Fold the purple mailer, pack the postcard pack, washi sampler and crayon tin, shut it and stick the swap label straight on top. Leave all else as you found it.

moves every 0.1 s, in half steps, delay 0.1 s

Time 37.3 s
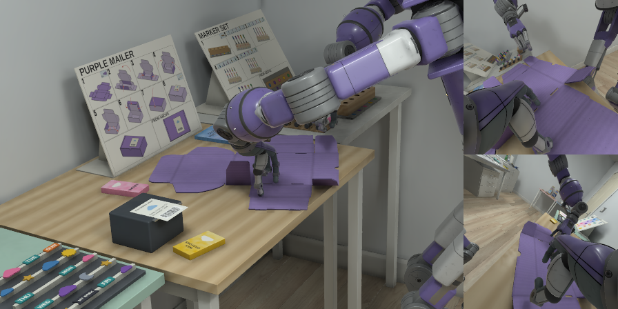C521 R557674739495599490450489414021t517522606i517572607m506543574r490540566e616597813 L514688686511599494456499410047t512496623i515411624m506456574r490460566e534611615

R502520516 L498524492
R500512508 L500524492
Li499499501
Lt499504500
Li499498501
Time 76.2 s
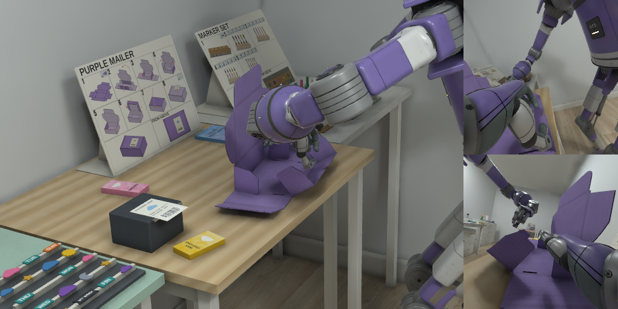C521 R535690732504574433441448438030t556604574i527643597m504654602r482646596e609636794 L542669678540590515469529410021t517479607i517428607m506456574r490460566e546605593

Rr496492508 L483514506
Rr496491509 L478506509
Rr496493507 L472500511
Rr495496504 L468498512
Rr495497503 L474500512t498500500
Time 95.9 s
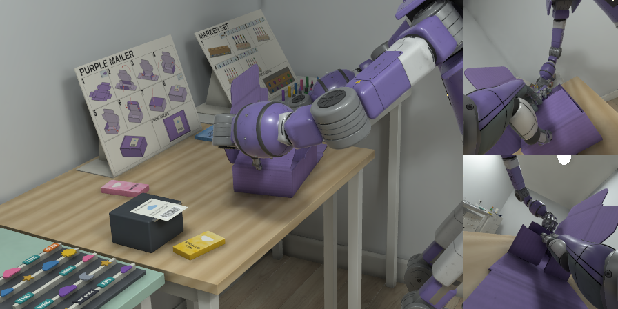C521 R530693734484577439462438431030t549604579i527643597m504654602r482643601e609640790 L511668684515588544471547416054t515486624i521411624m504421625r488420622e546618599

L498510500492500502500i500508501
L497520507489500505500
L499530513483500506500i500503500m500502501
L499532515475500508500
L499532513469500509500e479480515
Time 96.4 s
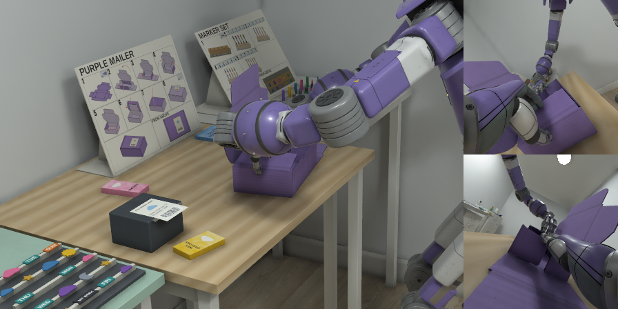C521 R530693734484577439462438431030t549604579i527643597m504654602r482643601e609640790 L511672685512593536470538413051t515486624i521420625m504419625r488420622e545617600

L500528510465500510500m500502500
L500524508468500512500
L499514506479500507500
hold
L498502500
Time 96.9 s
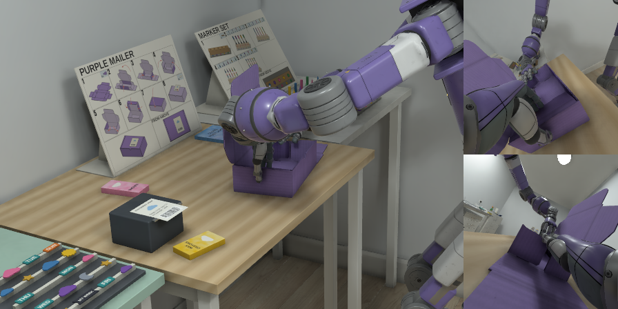C521 R530693734484577439462438431030t549604579i527643597m504654602r482643601e609640790 L511678687504599511467512406049t515486624i521421625m504421625r488420622e540613604

Lm499500500
L498504500t500497500i500503500r500503500
L498510499498500500500t500495500i500505500r500505500
L498516499496500501500i500505500m500501500r500505500
L497518497496500501500t500494500m501502500r500505500
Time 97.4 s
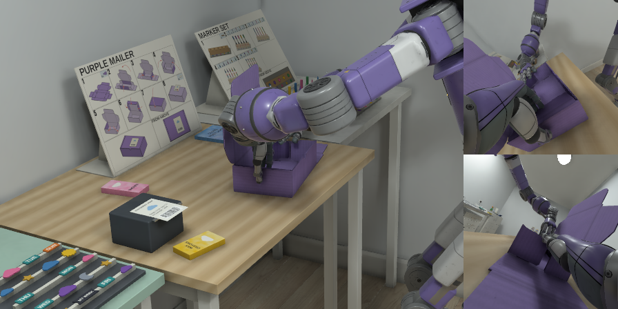C521 R530693734484577439462438431030t549604579i527643597m504654602r482643601e609640790 L511680686503600509467509406046t515484624i521424625m503421625r488424622e540613604

L497518497496500501500t501494499r500503500
L497518495t501493499i500504499m500503499r500503500
L497516495498500500500t500494499i500505499m500504499r500501500
L497516495r500502500
L497514495m500502500
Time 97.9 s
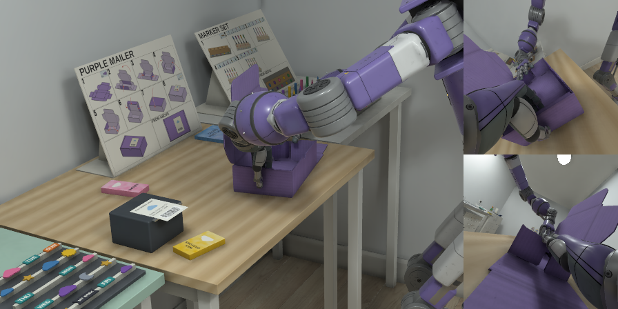C521 R530693734484577439462438431030t549604579i527643597m504654602r482643601e609640790 L511683685502600506468507406035t515477624i521428625m504426625r488428622e540614605

L497512495i500503500m500502500r500502499
L497512495t500497500r500501500
L497510495502500500500t500497500m500502500
L497508495504500499500t500496500i500503500m500502500
L494506491507500496500t500496499i500504500m500502500r500501500
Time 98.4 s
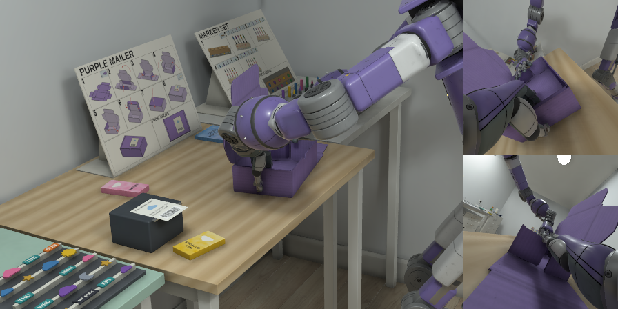C521 R530693735484577439462438431030t549604579i527643597m504654602r483643601e609640790 L510685684502600507468507406029t515473623i521430625m504428624r488430621e541615605

L494504491511500495500t500495499i500505500m500503500
L494504491514500497500t501494499i500506499m500503500
L494502491512500497500t501494499i500508499m500504500r500502500
L494502491509500496500t500493499i499509498m500505499
L496502493509500496500t500493498i499511497m500506498r500503499
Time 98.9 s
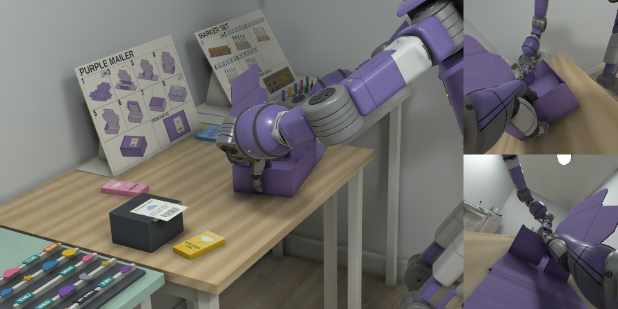C521 R530693735484577439462438431030t549604579i527643597m504654602r482643601e609640790 L510686682506598518468519407022t516467623i521431626m504430625r488430622e543618603

Lt501492498i499512497m500507498r500504499
L495502495t501491497i500513497m500508498
Lt501490497
Lt501489497i500514497
Lt501488496i499514496r500504499
Lt501487495m501508497
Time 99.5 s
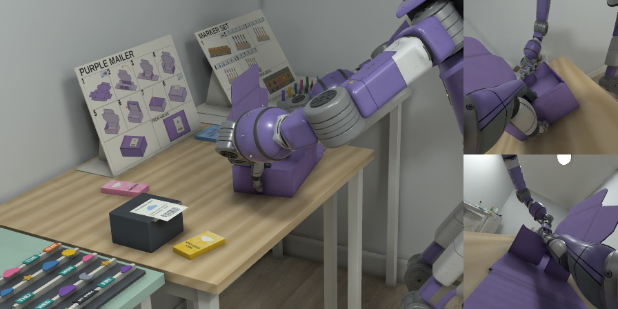C521 R530693735484577439462438431030t549604579i527643597m504654602r482643601e609640790 L510686682507597521468522408020t515467623i521432626m504431626r488430622e544619603

Lt501486495i499515495
Lt502485495i500516495m500509497
Lt502484494r501504499
hold
Lt502482494i499517495m501509497r500505499
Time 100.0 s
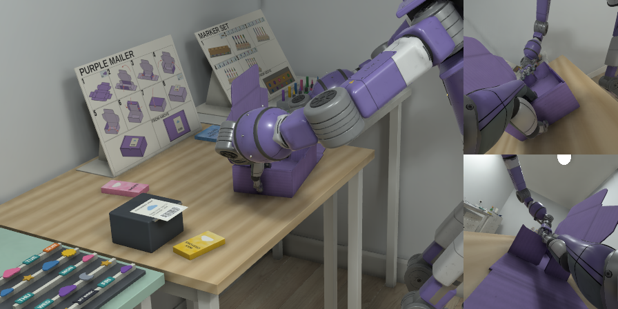C521 R530693735484577439462438431030t549604579i527643597m504654602r482643601e609640790 L510686682507597521468522408019t515466622i522432626m504431625r488431622e544619603

Lt502481493i499518494m501510496
Lt502480492
hold
Lt502477491i499519494m500511497r501505499
hold
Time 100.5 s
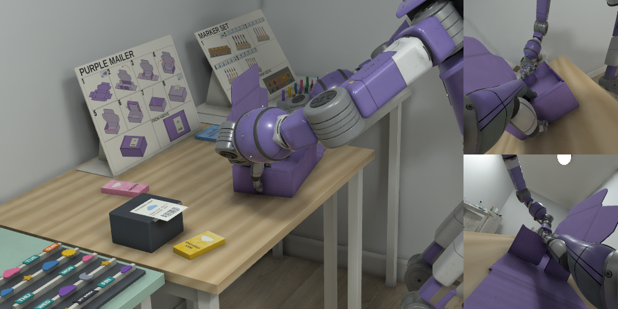C521 R530693735484577439462438431030t549604579i527643597m504654602r482643601e609640790 L509686682507597521468522408015t516465622i522435625m505434624r487433621e544619603

Lt502476490i499519494m500510497r500504499
Lt502475488i498519493m500510496r500504499
Lt503473488i498519493r500504499
Lt503473487i499518493m500509497
Lt503473487i500516494r500502500
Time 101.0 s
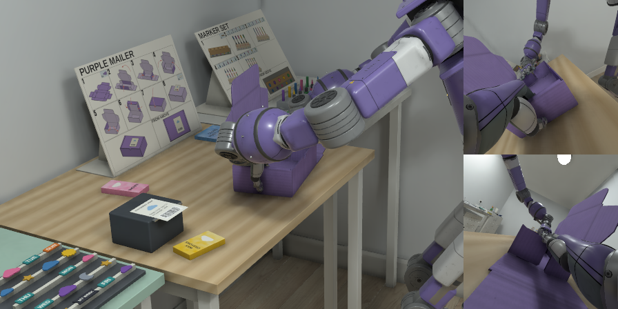C521 R530693734484577439462438431030t549604579i527643597m504654602r483643601e609640790 L509686681507598521468522408003t515460621i520442624m504440623r488438620e544619603

Lt504472486i500518493m500508498
Lt504471485i499519492m501509497r500503499
Li499520491
L501502506492500502500t502476489i499516494m500507497
L502504508483500506500t501482493i497512496m500505498r500501500
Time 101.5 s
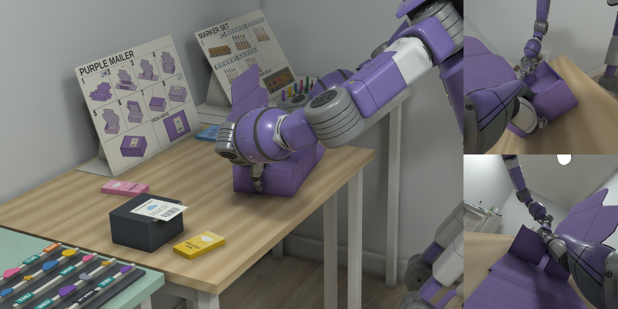C521 R530693734484577439462438431030t549604579i527643597m504654602r483643601e609640790 L509686681507598520468521408003t517460622i527443624m505441624r488439620e544619603

L502504508477500507500t499486495i494509497m500503499r500500501e485476506
L500506508477500507500t500489496i497507497m500502499r500499501e482476510
L497508507485500506500t500491497i498505498m500501500r500500501
Lt500492497i499504498r500501500
L497506505498500500500t500493498i500504499m500500501
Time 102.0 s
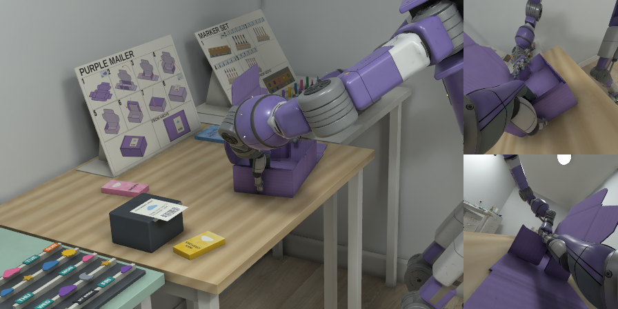C521 R530693734484577439462438431030t548604579i527643597m504654602r482643601e609640790 L510686681501600504468504405005t515462623i521443625m504441624r488439621e541614604

Lt500494498i500503499
hold
Lm500500499
Lt500494498i500502499
L499504504t500498499i500501500
L499502504t500501500i500500501m500500501
L499500504t500501500i500499500m500499501r500499500
Lt500501500i500498500m500498501r500497500
Lt500501500i500497499m500497500r500496500
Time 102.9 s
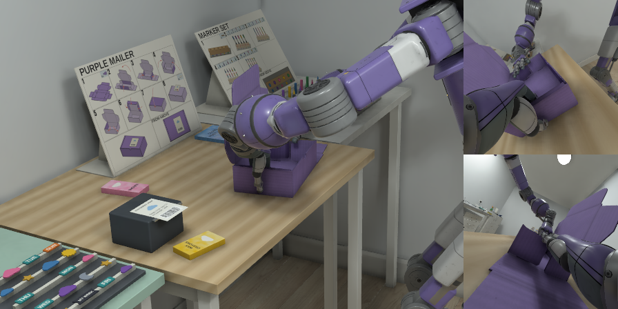C521 R530693734484577439462438431030t548604579i527643597m504654602r483643601e609640790 L510686682501600503468503405009t516465623i521441625m504440625r488440621e540614605

Lt500503500i500496500m500496500r500496500
Lt500507501i500494501m500495500r500496500
Lt499508501i500495501m500496500r500497500
Lt499505501
Li500498500
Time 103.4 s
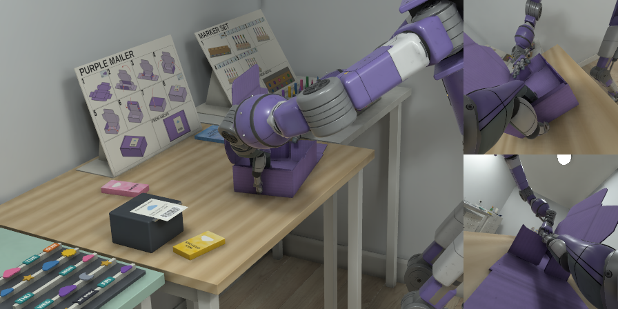C521 R530693735484577439462438431030t548604579i527643597m504654602r483643601e609640790 L510686682501600503468503405022t515472624i521435625m504434625r488433621e540614605

hold
L500480500
L500452498503500497500r500499500
L497436495
L496436493504500499500
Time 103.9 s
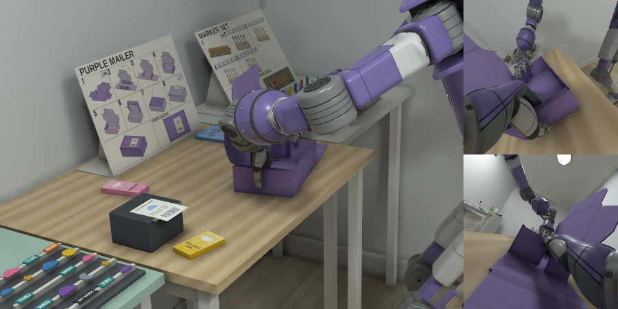C521 R530693735484577439462438431030t548604579i527643597m504654602r483643601e609640790 L510681682501600504468504405025t515474624i521433625m504433625r488433621e541612603

L496450484504502499500
L496470474501506498500
L497494478
L496514491500502500500e500498500
L498524499
